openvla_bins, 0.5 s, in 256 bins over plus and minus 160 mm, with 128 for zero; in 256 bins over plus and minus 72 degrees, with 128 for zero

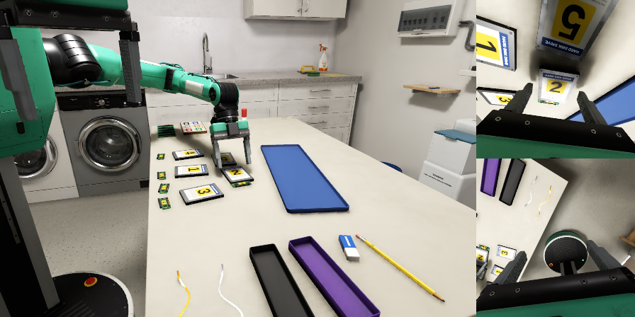R -173 -68 319, 0 93 38, -60 30 -74, 110. L -12 12 838, 15 99 -1, 94 -14 32, 82. Camera 1163, 0 -93 -38

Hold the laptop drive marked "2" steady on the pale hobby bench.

128 128 128 128 128 128 255 128 141 134 128 128 128 190
